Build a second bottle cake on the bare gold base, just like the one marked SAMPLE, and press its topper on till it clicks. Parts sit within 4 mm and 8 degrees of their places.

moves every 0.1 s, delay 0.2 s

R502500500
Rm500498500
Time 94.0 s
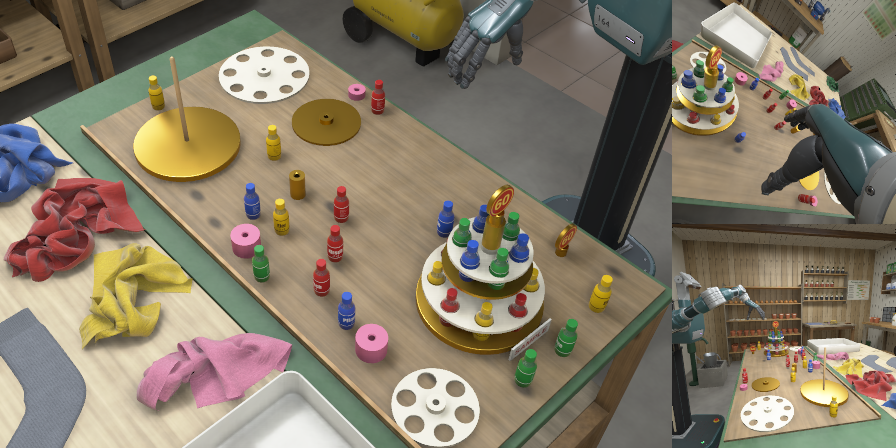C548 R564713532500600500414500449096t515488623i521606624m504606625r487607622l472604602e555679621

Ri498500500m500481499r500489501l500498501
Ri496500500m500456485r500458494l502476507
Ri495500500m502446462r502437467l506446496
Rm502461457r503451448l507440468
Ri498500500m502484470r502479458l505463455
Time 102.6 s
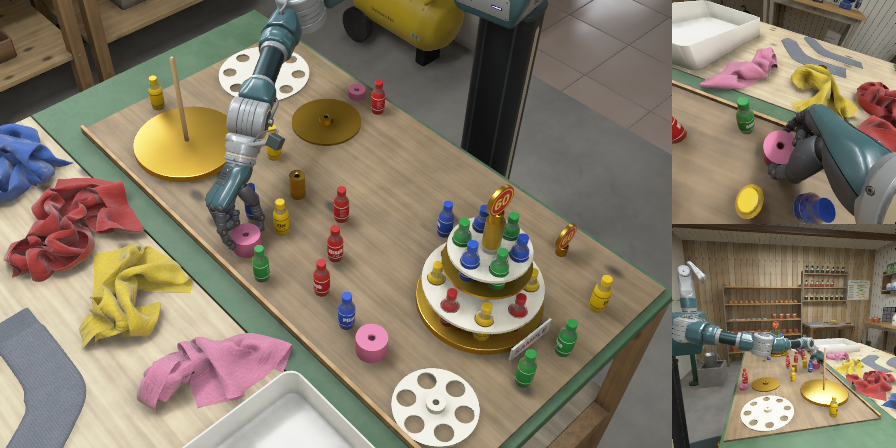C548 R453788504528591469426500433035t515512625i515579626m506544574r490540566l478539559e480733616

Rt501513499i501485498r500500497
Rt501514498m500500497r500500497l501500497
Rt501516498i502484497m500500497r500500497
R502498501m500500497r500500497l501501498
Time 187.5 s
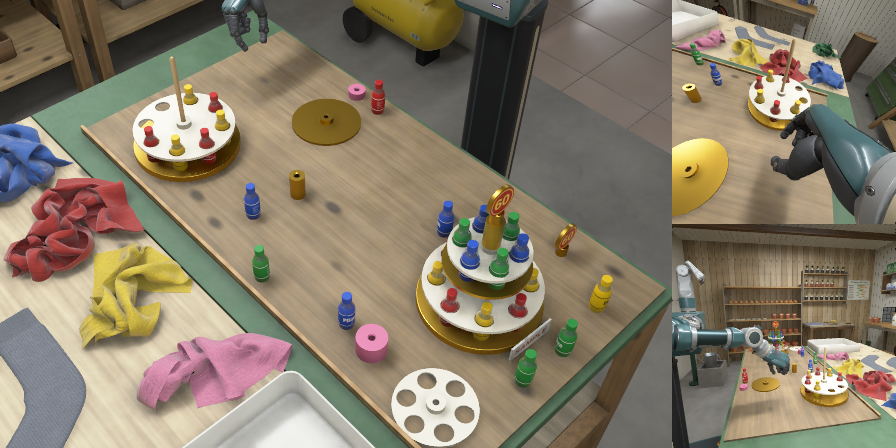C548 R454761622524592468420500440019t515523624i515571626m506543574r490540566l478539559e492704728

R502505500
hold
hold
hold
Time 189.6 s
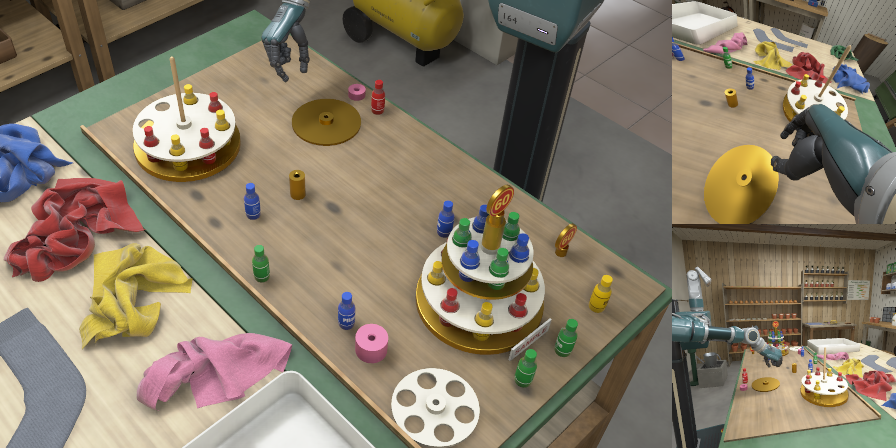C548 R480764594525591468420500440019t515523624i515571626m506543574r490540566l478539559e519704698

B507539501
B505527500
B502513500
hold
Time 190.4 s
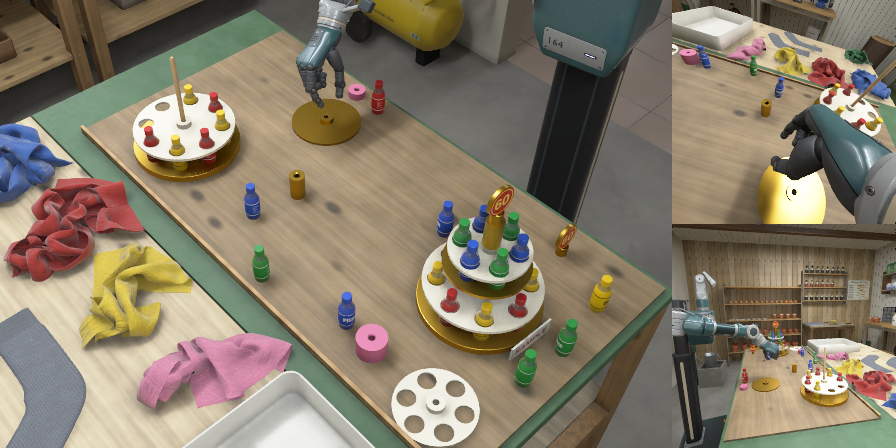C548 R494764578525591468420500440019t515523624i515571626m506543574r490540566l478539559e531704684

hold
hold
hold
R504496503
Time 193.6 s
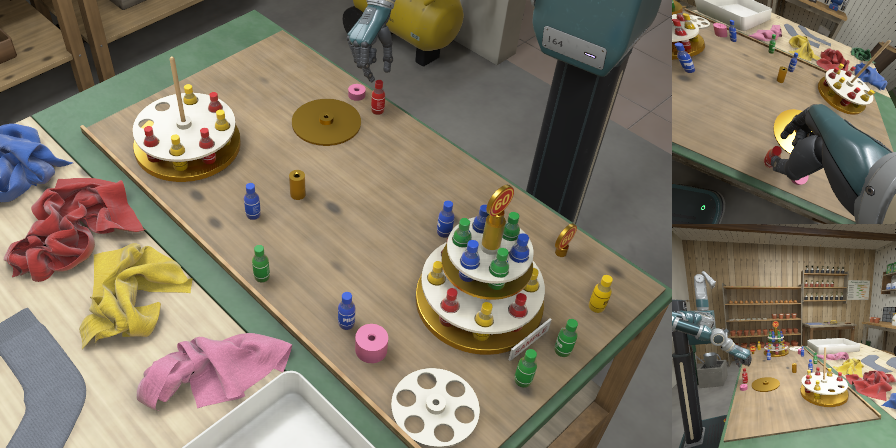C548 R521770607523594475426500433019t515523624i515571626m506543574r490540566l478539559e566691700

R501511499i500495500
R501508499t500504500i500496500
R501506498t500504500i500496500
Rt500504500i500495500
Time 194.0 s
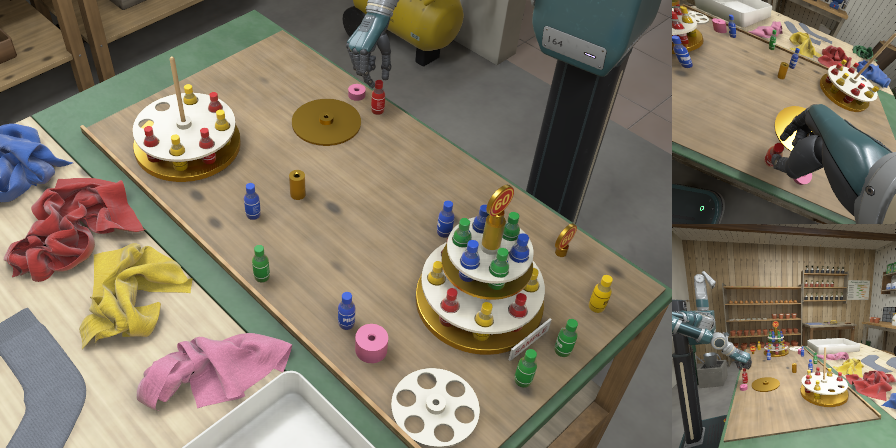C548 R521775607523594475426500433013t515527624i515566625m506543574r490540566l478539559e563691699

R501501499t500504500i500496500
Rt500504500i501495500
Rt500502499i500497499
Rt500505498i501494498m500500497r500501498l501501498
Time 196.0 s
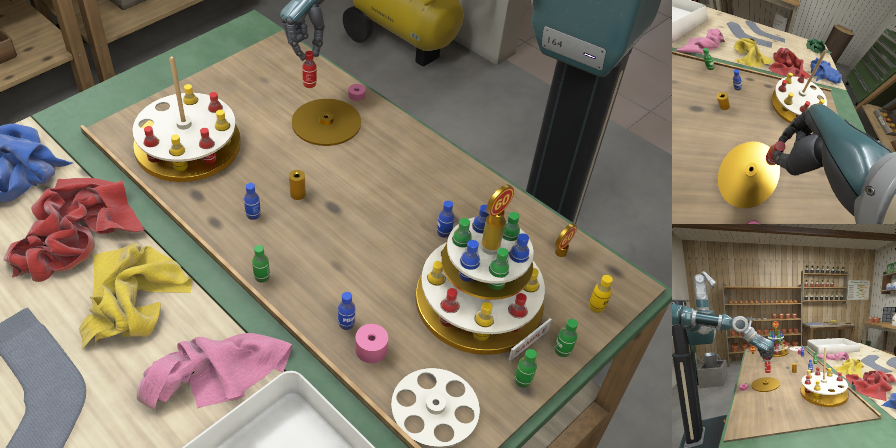C548 R480753602515594469409501459006t515532624i516560625m506544566r490541559l478541553e545694692

R449491493500517501500
R448491493500516501500
R448492494500516501500
R448493494500516501500
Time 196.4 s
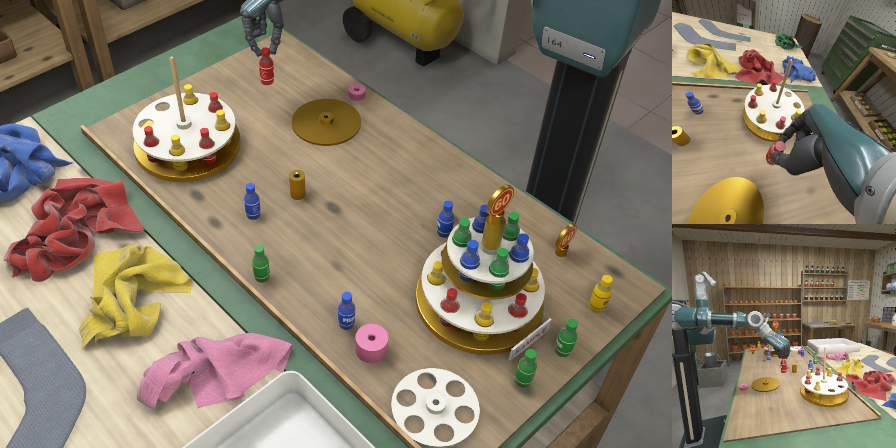C548 R458749599507594466402500482006t515532624i516560625m506544566r490541559l478541553e532699684

R448495494501516501500
R448496494501515501500
R448498494500515501500t501507498r500501499
R449501494500514501500e473526448
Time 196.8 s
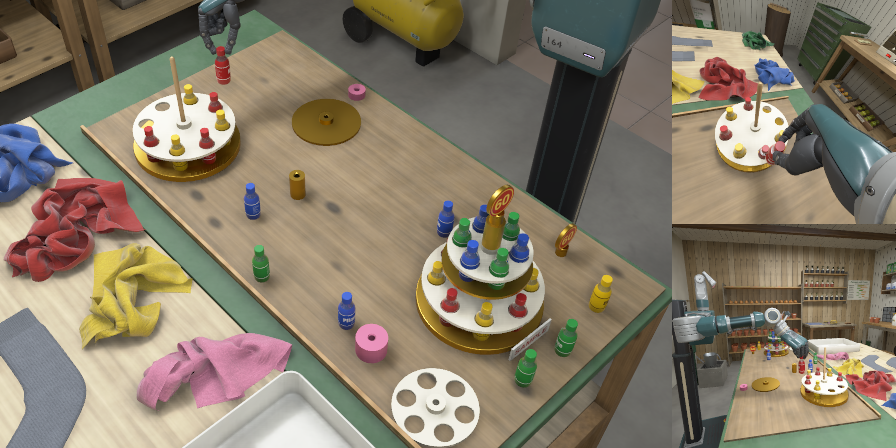C548 R432747596498594466400501507006t515532624i516560625m506544566r490541559l478541553e515716666

R451508494501512501500e477518446
R456514494501510501500e482511448
R470520496501507501500
R483523498501504502500
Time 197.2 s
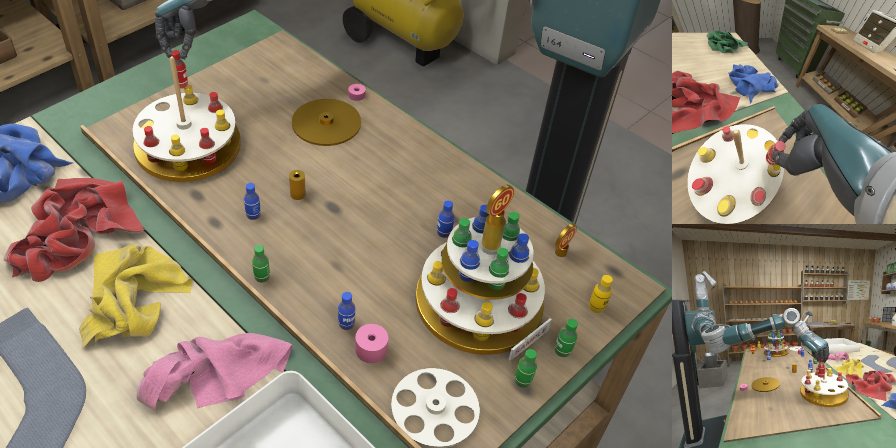C548 R410749593493594466403502525005t515532624i516560625m506544566r490542558l478541553e506724645

R493519501501502502500
R498512501
R501505500
hold
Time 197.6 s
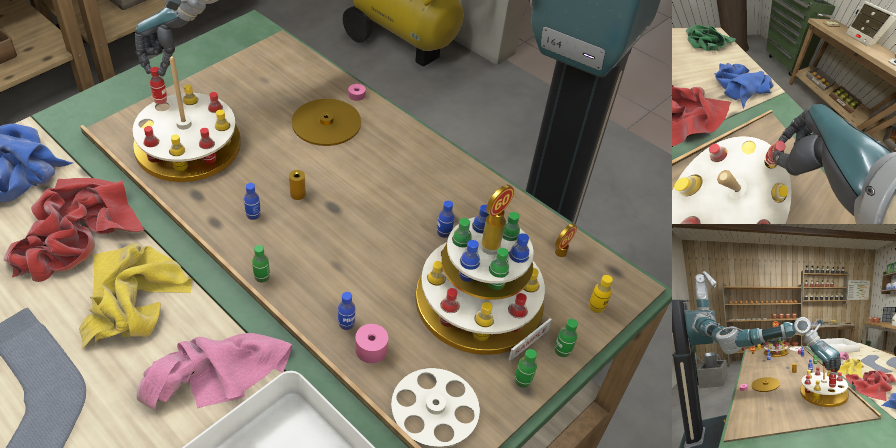C548 R403757592490594467405501530005t515532624i516560625m506544566r490542558l478541553e505726640

hold
hold
hold
hold
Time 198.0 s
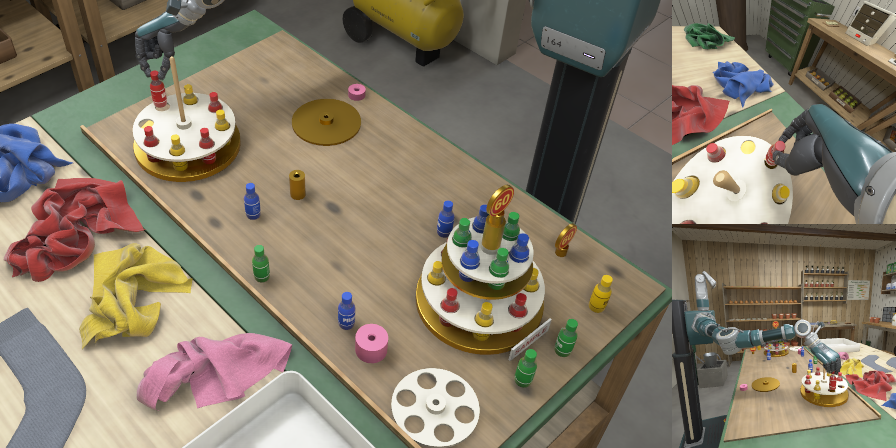C548 R403759592490594467405500531005t515532624i516560625m506544566r490542558l478541553e505727640

hold
hold
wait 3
R504497501
hold
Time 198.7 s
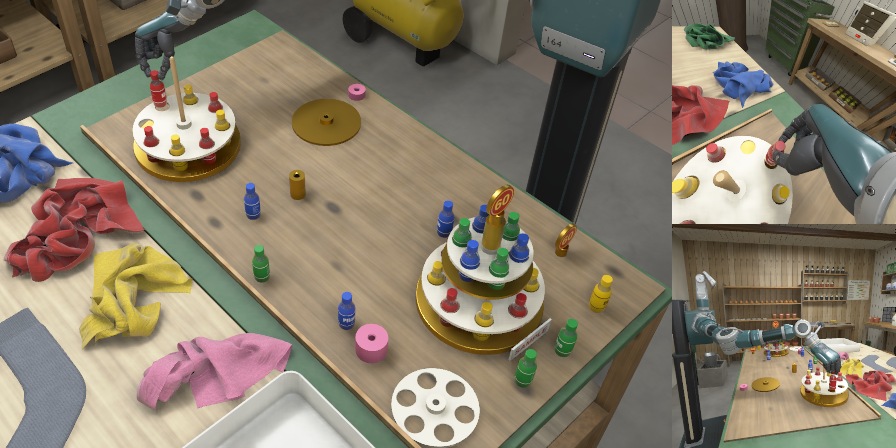C548 R403759592490594467405500531005t515532624i516560625m506544566r490542558l478541553e505727640

hold
hold
R502499500
hold
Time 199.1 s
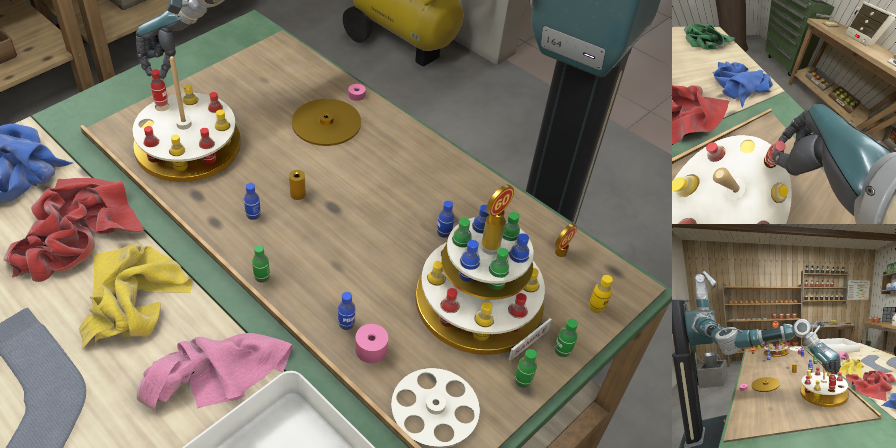C548 R403758593490594467405500531005t515532624i516560625m506544566r490542558l478541553e505726640

hold
hold
hold
hold
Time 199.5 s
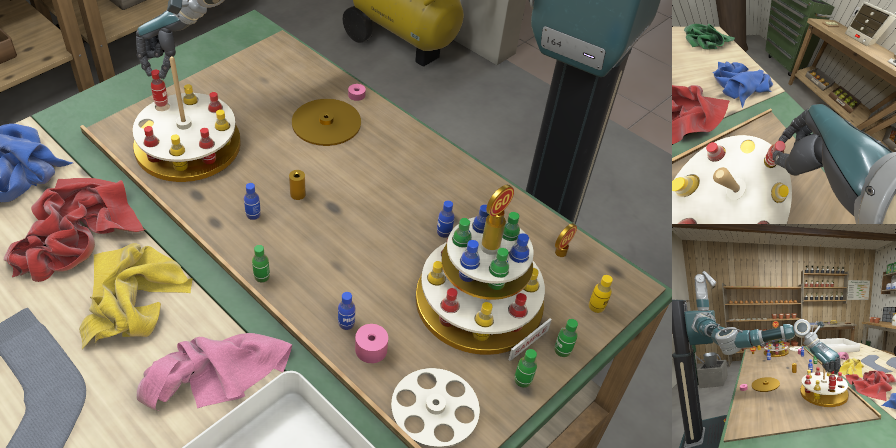C548 R403758593490594467405500531005t515532624i516560625m506544566r490542558l478541553e505726640

R502499501
hold
R502500501
R502501501
R502503501
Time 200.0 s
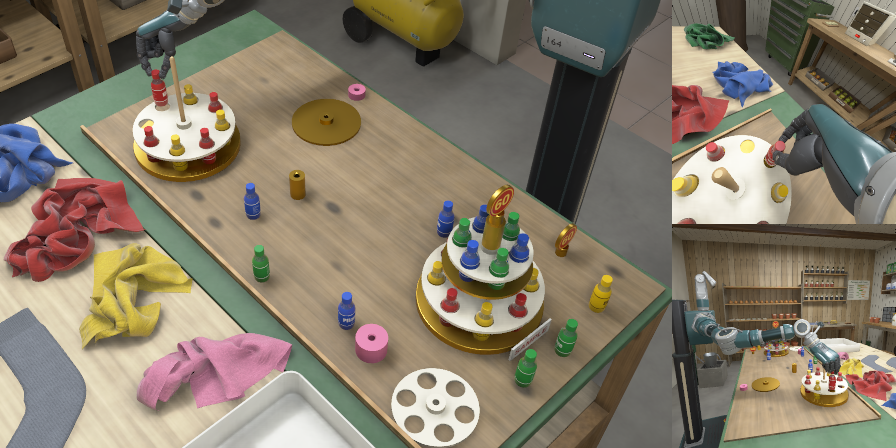C548 R403759593490594467405500531005t515532624i516560625m506544566r490542558l478541553e505727641

R502503500
R502504500
R502504500
R502504500
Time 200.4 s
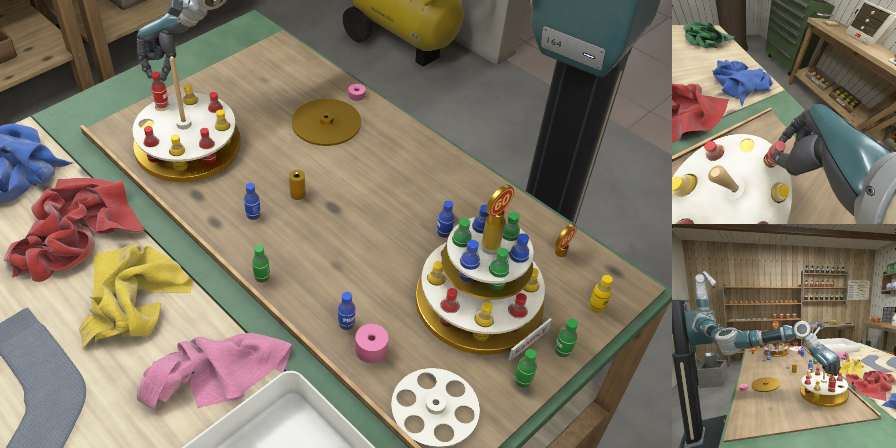C548 R403760593490594467405500531005t515532624i516560625m506544566r490542558l478541553e505727641

R502504500
R502504500
R502504500
R502504500
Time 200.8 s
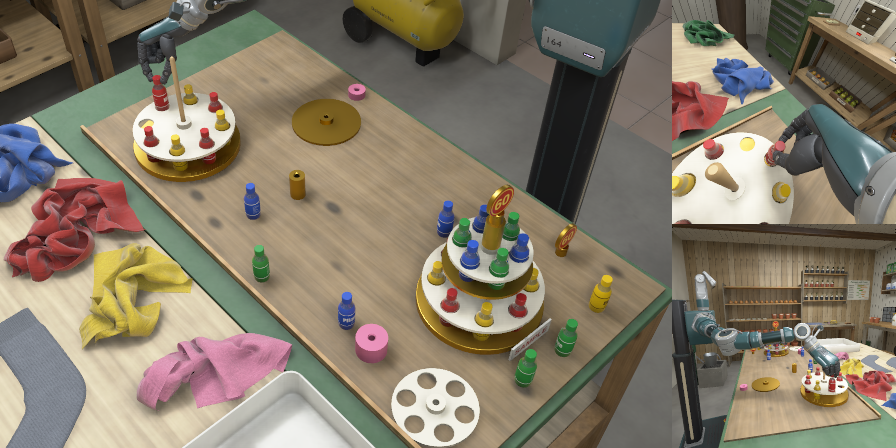C548 R403763593490594467405500531005t515532624i516560625m506544566r490542558l478541553e506728641

R502504501
R502504501
R502504500
R502504500
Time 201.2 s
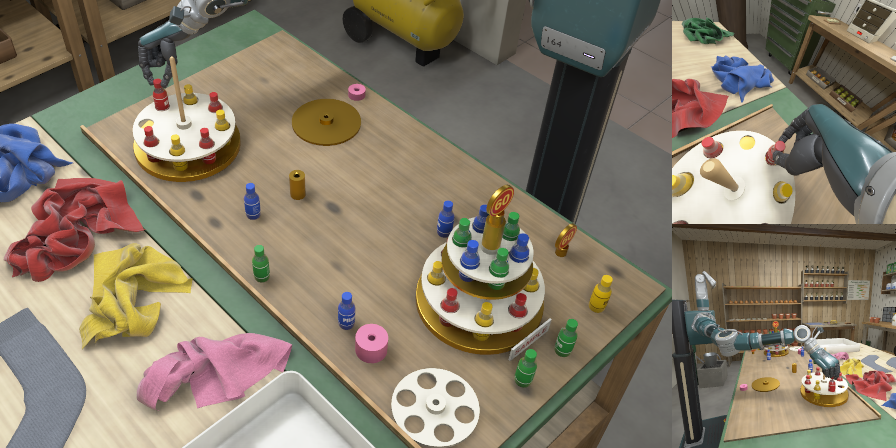C548 R403765593490594467405500531005t515532624i516560625m506544566r490542558l478541553e506728641

R502504500
R502504500
R502505500
R502505500
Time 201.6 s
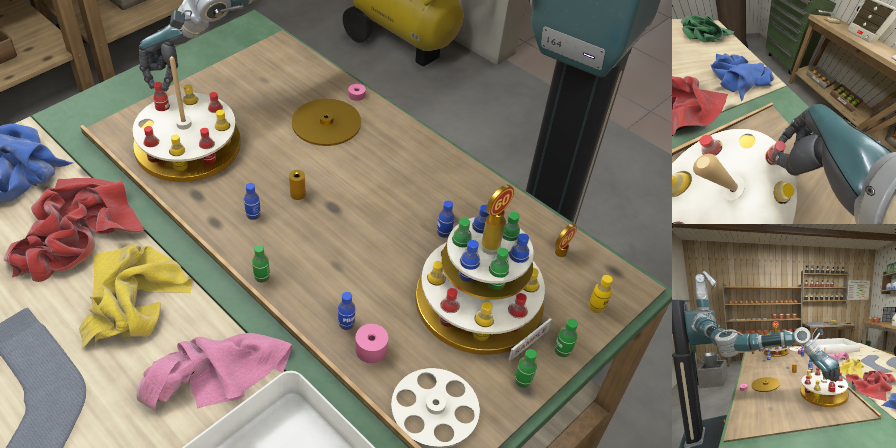C548 R403767593490594467405500531005t515532624i516560625m506544566r490542558l478541553e506729641

R502504500
R502503500500500500500
R502504500
R502504500
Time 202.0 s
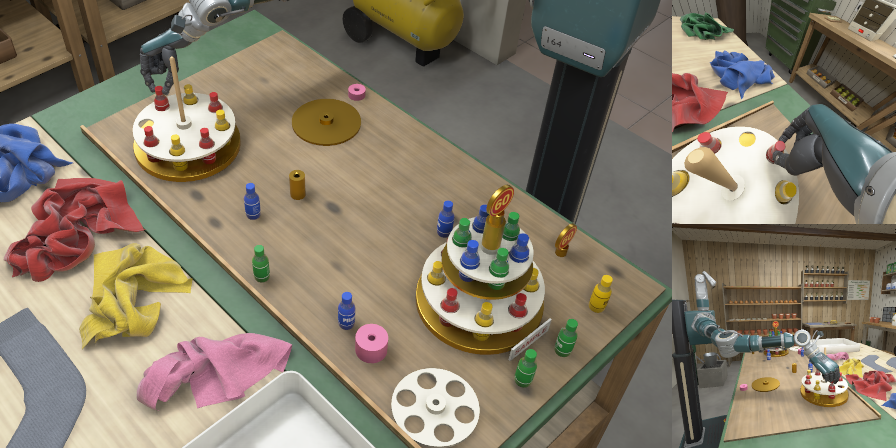C548 R403769593490594467405500531005t515532624i516560625m506544566r490542558l478541553e506730641

R502504500i501494499
R502503501t500503499i500497499
R502502501t500499500i500500499
R502500500i500501500
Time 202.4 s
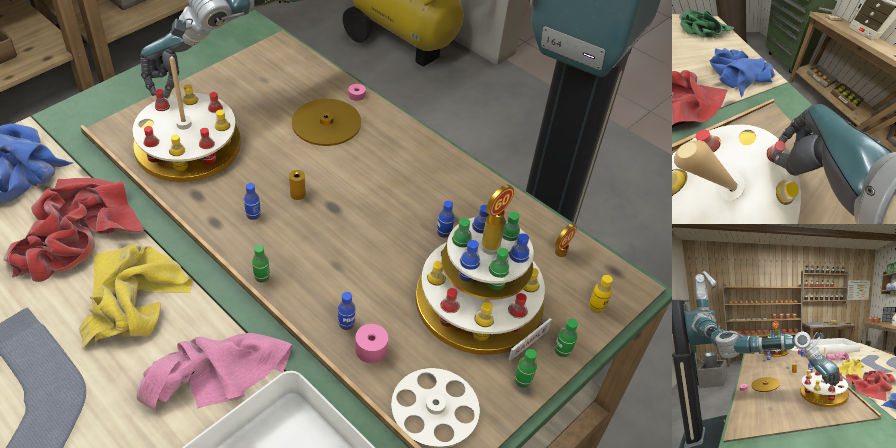C548 R403772593490594467405500531006t515532624i516561626m506544566r490542558l478541553e506731641

Rt500499500i500502500
Rt500498500i500502500
Rt500496500i500503500
Rt500493500i500507500m500500502r500499503l500499502
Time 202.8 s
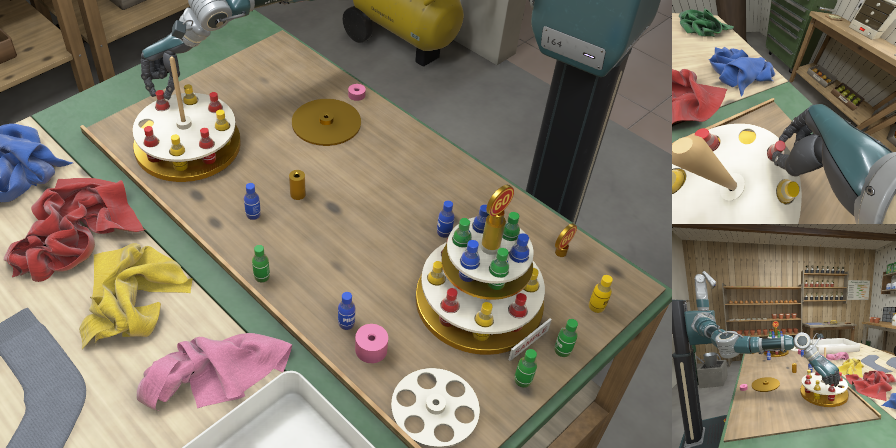C548 R403772593490594467405500531008t515530624i516562625m506544566r490542558l478541553e506731641

Rt500495500i499506500m500501504r500497503l501498503
Rm500500504r500497504l501498503
R502497501m500501504r500499503l501499503
R502493504i500501500m500500502r500500502
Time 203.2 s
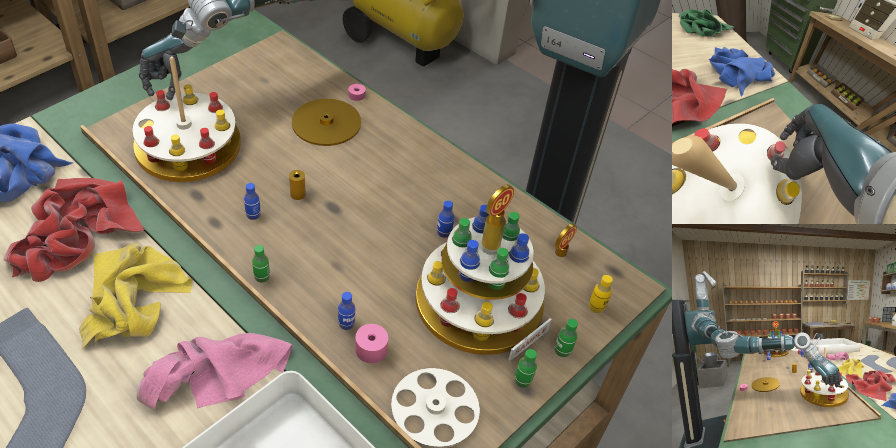C548 R403772593490594467405500531018t515524624i515569625m506544569r490540561l479539555e506731641

R505487506m500500502r500500502l500500502
R514479504m500500502r500500502
R526473499500499500500l500500501
R538472490500496500500m500500502r500501501l500501501
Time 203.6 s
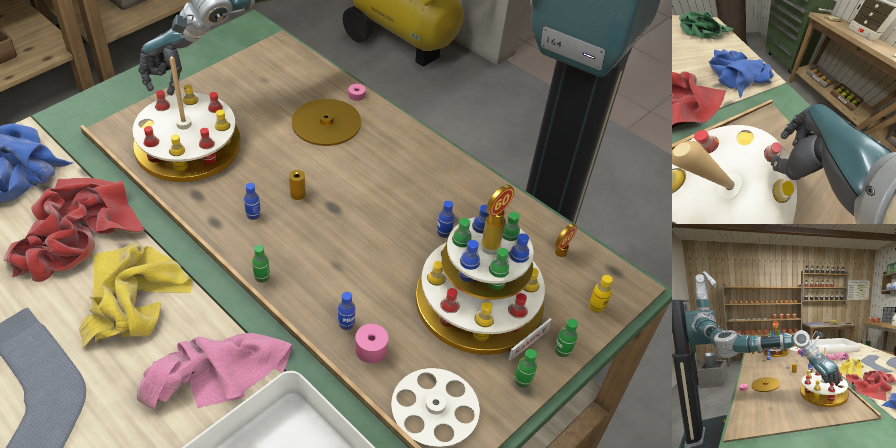C548 R404769594490594467405500531019t515524624i515571625m506544572r490539564l479538558e506730642

R545475482500493500500r500501501
R548480476499490500500m500499501
R549483474498488499500
R549486473498487499500
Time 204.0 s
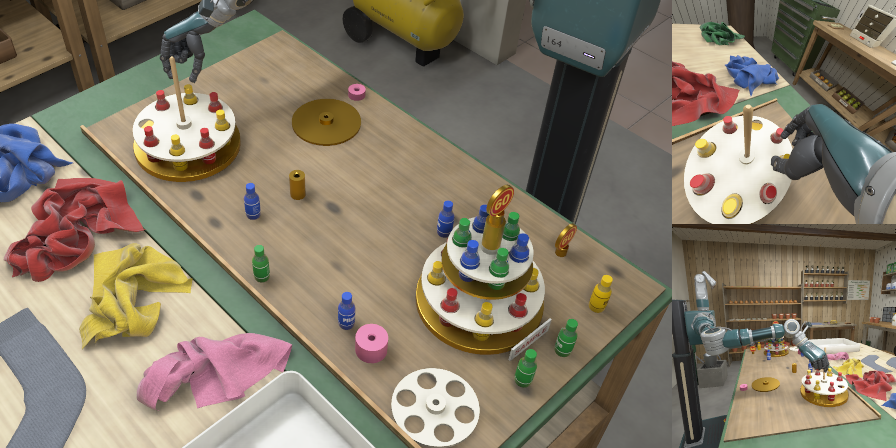C548 R422757588492594466403499522019t515524624i515571625m507544574r490540566l479539559e511723657

R548487472499487500500
R548488471499487500500
R548488470498486499500
R548489470498485499500
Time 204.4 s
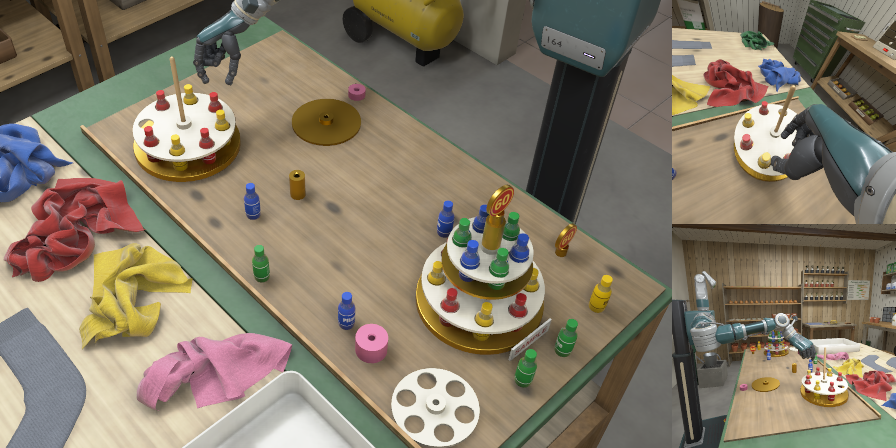C548 R440753578497593464400500507019t515524624i515571625m507543574r490540566l479539559e513720662

R548490470498485499500
R548491470498485500500
R548491470498485500500
R548491469498484499500
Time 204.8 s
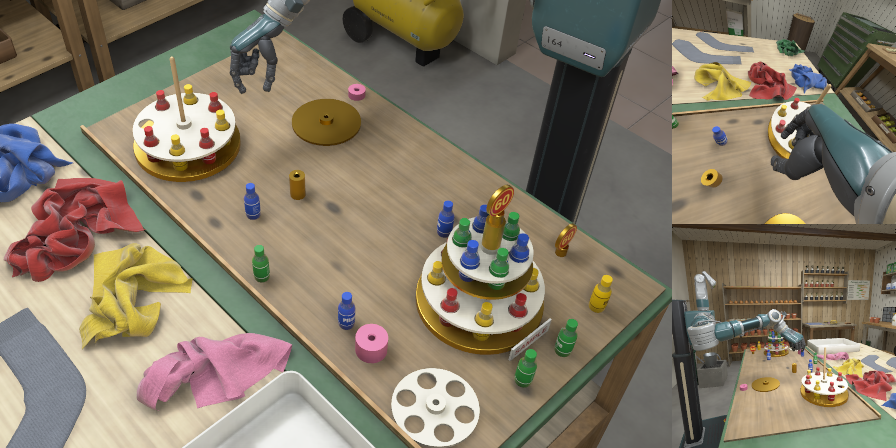C548 R460748566505592462401500486019t515524624i515571625m507543574r490540566l479539559e514718664

R547492469498484499500
R547492470498484499500
R547492470498484499500
R548492470498485499500
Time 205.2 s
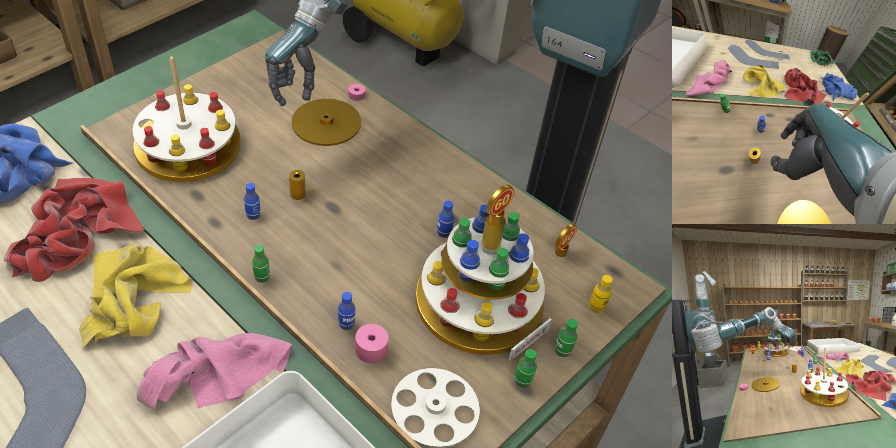C548 R482745552516591462408500462019t515524624i515571625m507543574r490540566l479539559e512721660

R548494470499485499500
R548494470499484499500
R548494470498484499500e491509473
R548494470498485499500
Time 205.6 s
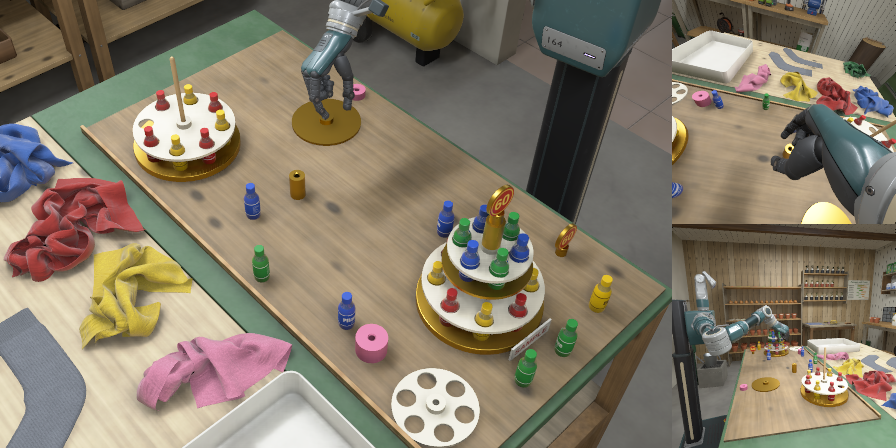C548 R502742540525590465418500442019t515524624i515571625m507543574r490540566l479539559e508727649

R549494471498485499500
R549496470499485498500
R549497470499485498500
R549497470499486499500
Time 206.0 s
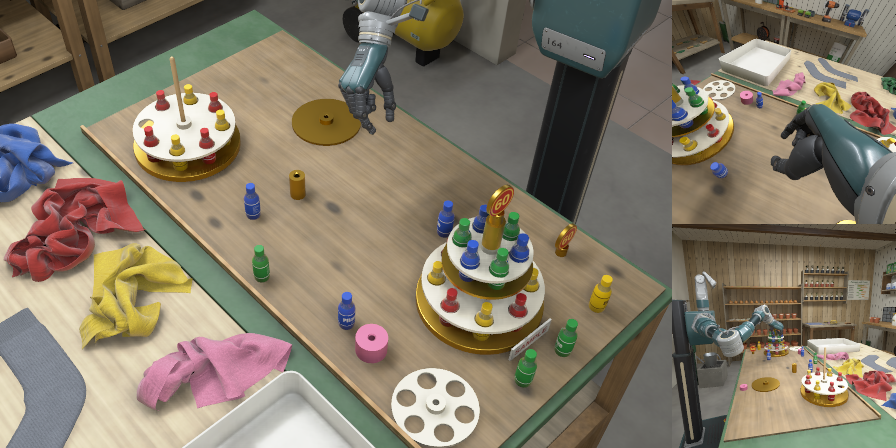C548 R523740528534589470433500426019t515524624i515571625m507543574r490540566l479539559e505731635

R549497471499486499500
R549498471499487499500
R549499470499487498500
R549500469499488498500
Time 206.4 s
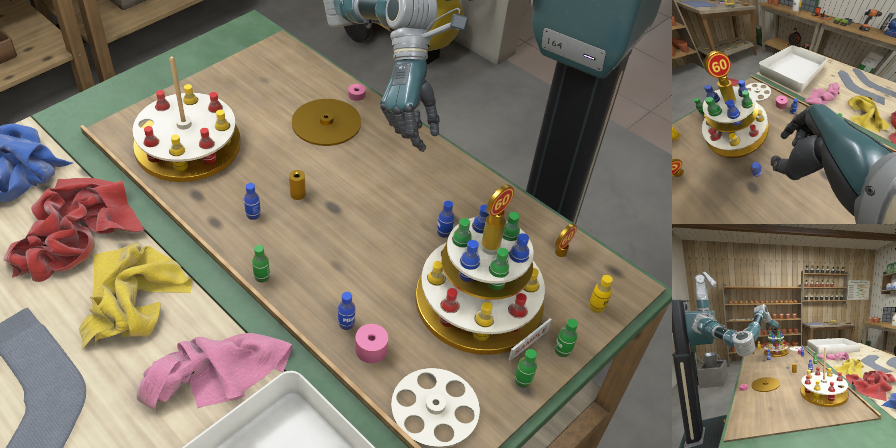C548 R543739516541588476449500414019t515524624i515571625m507543574r490540566l479539559e505735615

R548500469499489499500
R548500469499489499500
R548501469499490499500
R548502468
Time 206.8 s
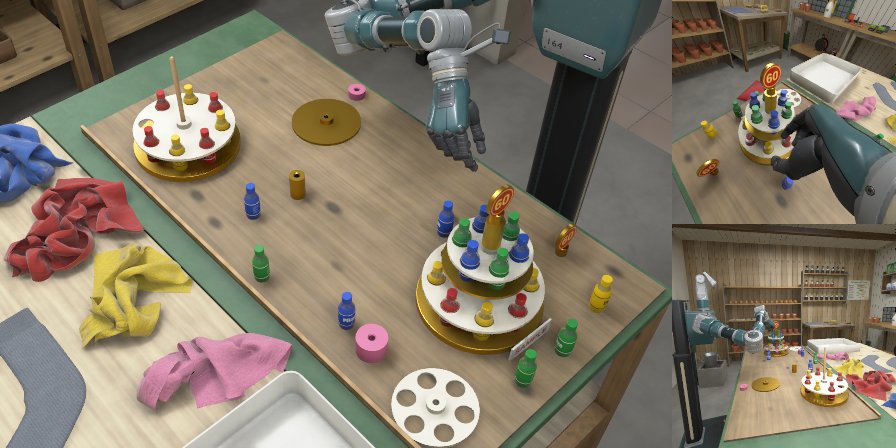C548 R563740503546587483465501406019t515524624i515571625m507543574r490540566l479539559e509736595

R548503469
R548504469e526502455
R548507469
R547511469
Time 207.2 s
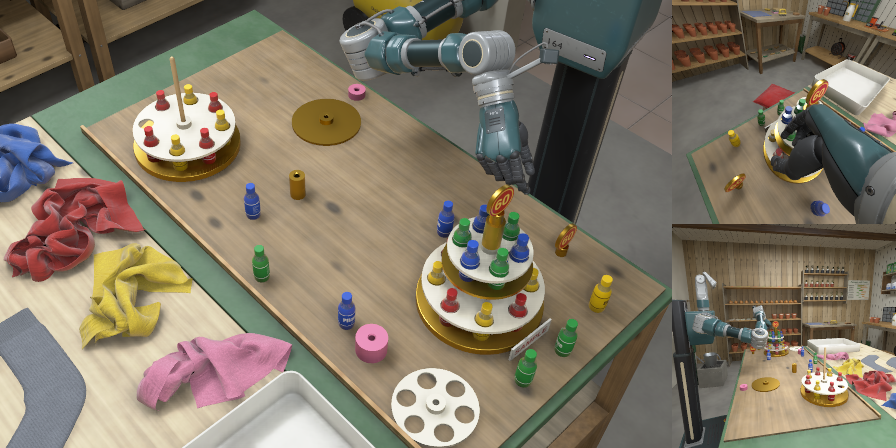C548 R581741492547587485469501405019t515524624i515571625m507543574r490540566l479539559e515736581

R546514469499500500500
R544519470
R541526472e532511474
R535534477e529518482
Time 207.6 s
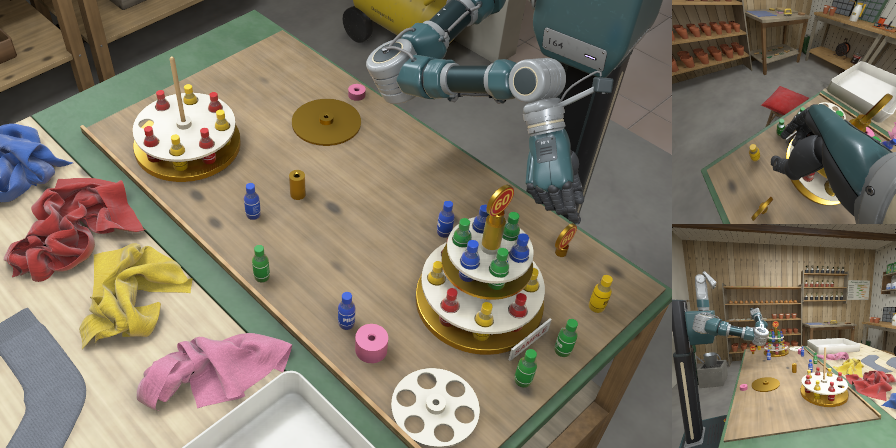C548 R602747477548587485470500405019t515524624i515571625m507543574r490540566l479539559e531738561

R528539482e523520490
R517538489e516520497
R509532494
R503523498
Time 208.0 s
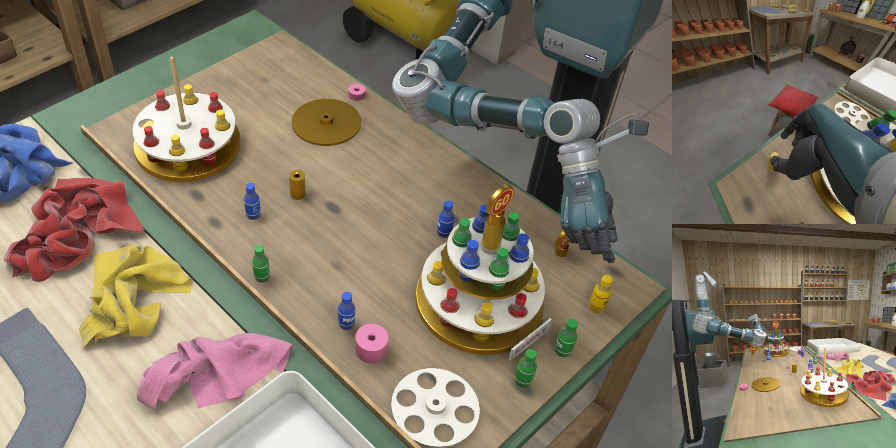C548 R614762469547587485470500405019t515524624i515571625m507543574r490540566l479539559e541745555

R501514500
R500506501
hold
R501500500
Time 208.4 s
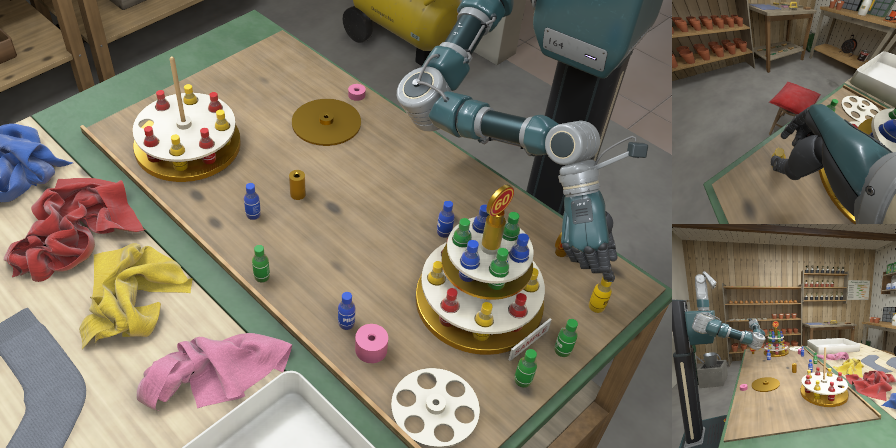C548 R615769468548587485470500405019t515524624i515571625m507543574r490540566l479539559e542748557

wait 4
R500500501
hold
hold
R500501501
R500503501
R500506500
